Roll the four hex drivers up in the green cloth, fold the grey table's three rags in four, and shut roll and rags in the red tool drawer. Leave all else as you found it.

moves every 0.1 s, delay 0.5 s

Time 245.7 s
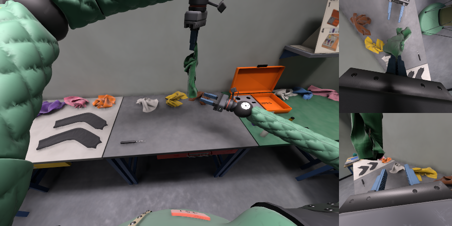C544 R548596391416500554554499584049e680599269 L526533396499600500452499413003e409499352 E495544

R491501505503500504500 L499498499500481500500e505495499
R489502505503500505500 L499498499500481500500
R490500506504500505500 L499498498500481500500
R489500505503500504504e473535503 L499498498500482500500
R491499506503500503500e477527505 L498498499501481500500
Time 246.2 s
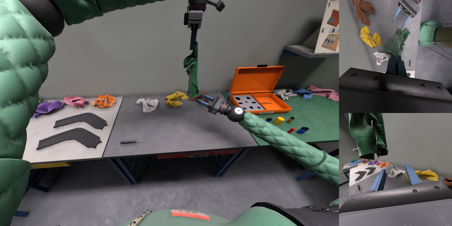C544 R544599394419491558558500581056e673615268 L526533396500600499483499401003e409497351 E495544

R493498504502500503500 L499498499501481500500
R494499502 L499499498500481500500
R496498500501500501500 L499498498500482499500
L499498498500481499500e505495499
R499499499 L499498498500481500500
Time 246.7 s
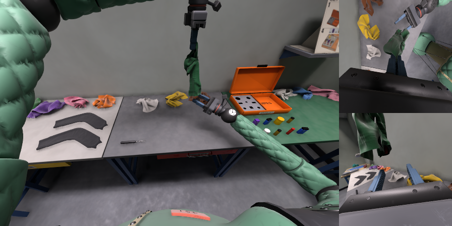C544 R539600397420482557558500582060e661632269 L526533396500600500517500401003e409493350 E495544

L499497498500481500500
L499498499500481500500
L499499499500481500500
L499499499500481500500
L499498498500481500500e506496499
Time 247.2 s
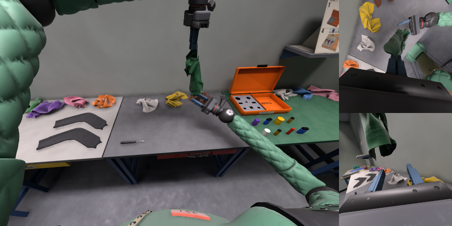C544 R538600398420479556558500582060e657636269 L526533396500600500548500413003e409489348 E495544

L499497498500482500500
L499497498501485500500
L499498498501488499500
L498498499500491499500
L498498499500495500500
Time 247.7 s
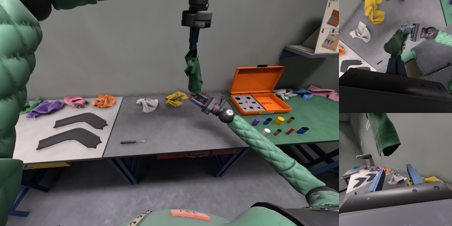C544 R538600398420479557558500582060e657636269 L526533396500600499575500434003e410486347 E495544

hold
hold
hold
hold
hold
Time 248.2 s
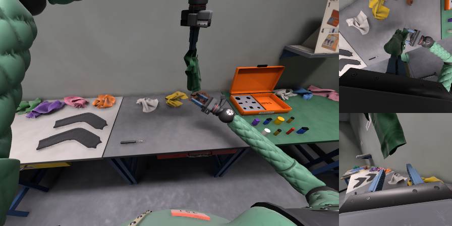C544 R538600398420479556558500582060e657636269 L526533397500600499586500450003e410484346 E495544

hold
hold
hold
hold
hold
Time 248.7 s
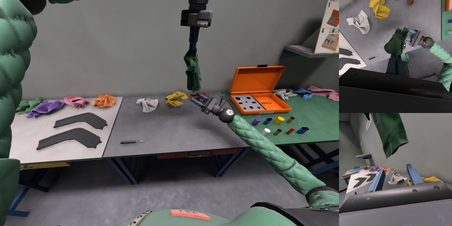C544 R538600398420479556558500582060e657636269 L526533396500600500586500450003e410484346 E495544

hold
hold
hold
hold
hold
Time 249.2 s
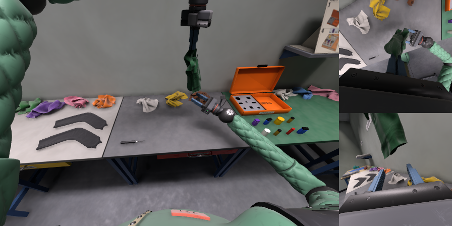C544 R538600398420479556558500582060e657636269 L526533396500600500586500450003e410484346 E495544

R497498499
R495498500500500500492
R492498502
R490497503500500500484
R487496504
R486496504500500500491
R486495505
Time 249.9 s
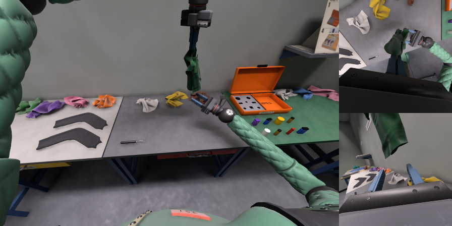C544 R537600398420479556558500582059e657636269 L526533396500600500586500450003e410484346 E495544

R487494505500500500491
R489493504
R490493504
R491491504
R493491503500500499497
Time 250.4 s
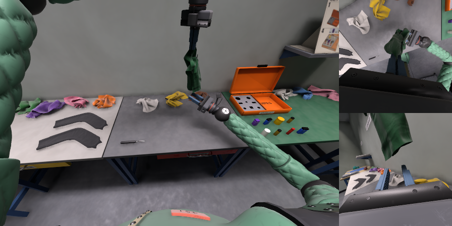C544 R532599401420479557558501582034e656635276 L526533396500600500586500450003e410484346 E495544

R495492502
R497494500
hold
R499497499
hold
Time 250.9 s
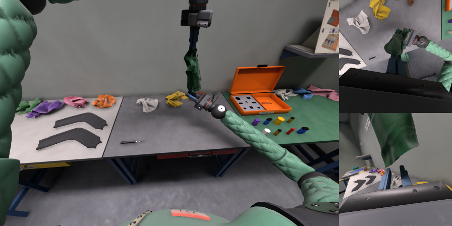C544 R527595404420480557558500582022e656631283 L526533396500600500586500450003e410484345 E495544

hold
hold
R499497499
R499495498
R499493498
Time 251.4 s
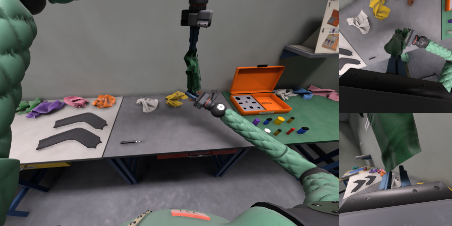C544 R527594404420480557558500582022e657629285 L526533396500600500586500450003e410484345 E495544

R500492498
R500492499
R500492498
R499492498
R499492498
R499492498
R500491498
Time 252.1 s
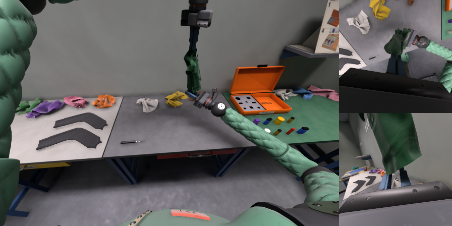C544 R527592404420480557558500582022e659626286 L526533396500600500586500450003e410484345 E495544

R500491498
R500492499
R499494499
R499495499
R499496498
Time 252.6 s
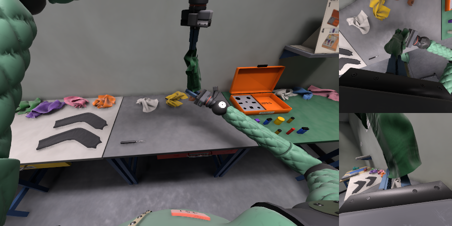C544 R527589403420480557558500582022e661623287 L526533396500600500586500450003e410484345 E495544

hold
hold
hold
hold
hold
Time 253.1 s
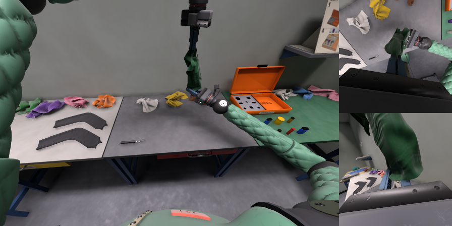C544 R527587403420480557558500582022e662620288 L526533396500600500586500450003e410484345 E495544

hold
R499497499
R499496499
R499494499
R499494499
R500493499
R500493499
R499493499
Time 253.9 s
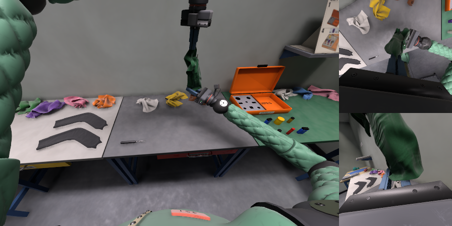C544 R528586403420480557558500582022e663619288 L526533396500600500586500450003e410484345 E495544

R499493499
R499494498
hold
R499497499
R499497499
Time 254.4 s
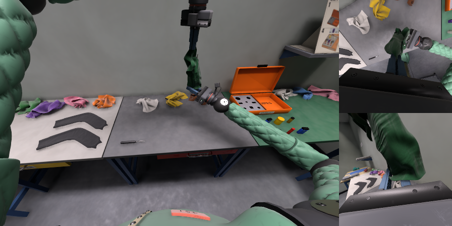C544 R528584403420480557558501582022e664617289 L526533396500600500586500450003e410484345 E495544

hold
hold
hold
hold
hold
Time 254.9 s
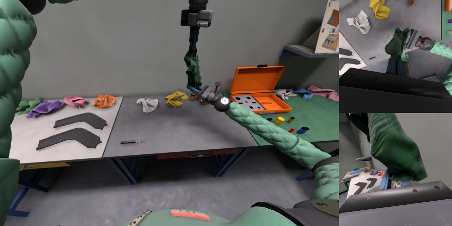C544 R528583403420480557558500582022e665615290 L526533396500600500586500450003e410484345 E495544

R498498499500500500497
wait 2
R499498498501500500497
hold
R499499499500500500497
hold
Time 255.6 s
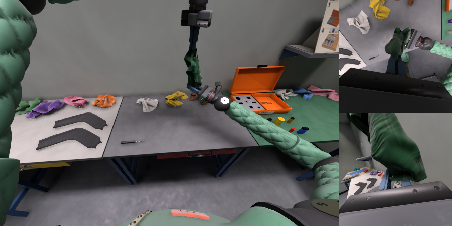C544 R528583403420480557558501582019e665615290 L526533396500600500586500450003e410484345 E495544

hold
hold
hold
hold
hold
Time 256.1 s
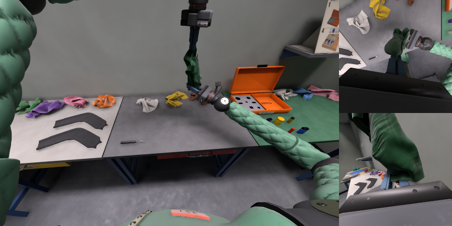C544 R528583403420479556558500582017e664616290 L526533396500600500586500450003e410484345 E495544

hold
hold
hold
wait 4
R499499498
R499501498
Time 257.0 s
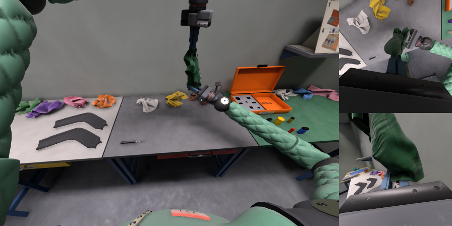C544 R528583403420479556558500582017e664616290 L526533396500600500586500450003e410484345 E495544

R500502498
R500502499
R500503499
R500504499
R500505499
R500504499e494510498
R500504498e494509498
R501504498e493511497
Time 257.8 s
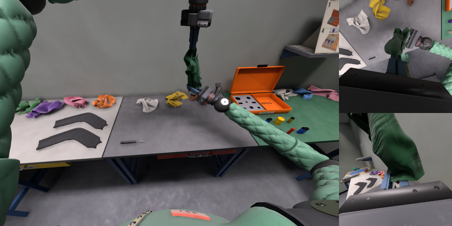C544 R528585403420479556558500582017e663619288 L526533396500600500586500450003e410484345 E495544

R501504499e492513496
R500504499e492513497
R500504499e492512497
R500505498e492513496
R500504498e492512497
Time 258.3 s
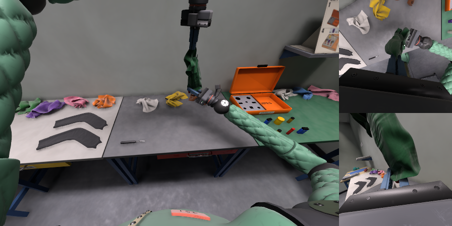C544 R529588403420479556558500582017e662622286 L526533396500600500586500450003e410484345 E495544

R500504498e492512497
R500504499e492512497
R500504499e492512497
R500504499e492512497
R501504499
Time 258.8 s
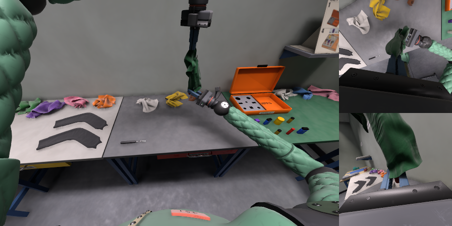C544 R530591403420479556558500582017e660626283 L526533396500600500586500450003e410484345 E495544

R500504499
R500503498
hold
R500500499
hold
